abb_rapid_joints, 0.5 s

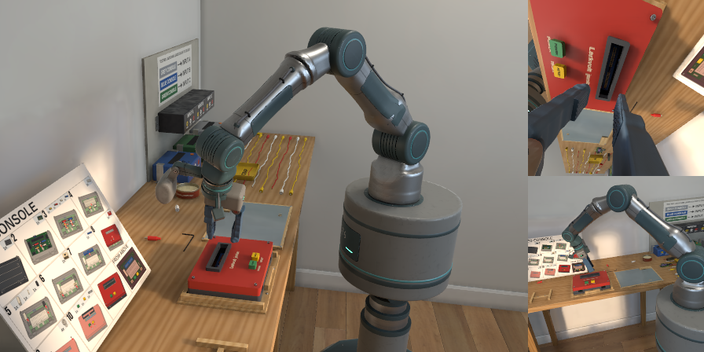R joints -29 44 79 -20 68 150, 598 224 104, 0 -36 -93, 93 -34 13, 42. Torso joints 130. Base. Camera 745 1328 660, -22 -91 -35, -98 22 4
MoveAbsJ [-28.8,44.1,79.4,-19.7,68.3,149.8], vmax, fine, tool0;
g_MoveTo 41.6;
Set_torso [129.7];
Set_base [0.0,0.0,0.0];

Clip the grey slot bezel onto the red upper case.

MoveAbsJ [-28.8,41.2,76.7,-19.1,73.7,147.8], vmax, fine, tool0;
Set_base [0.0,0.1,0.0];
